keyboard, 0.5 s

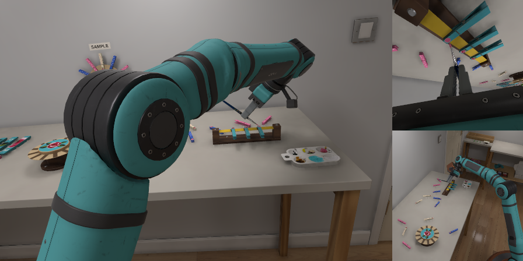R 136 299 791, -53 78 32, -52 0 -85, 6. Camera 386, -4 40 92, 100 9 0

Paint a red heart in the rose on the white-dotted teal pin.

> d5 r7 s4 x6
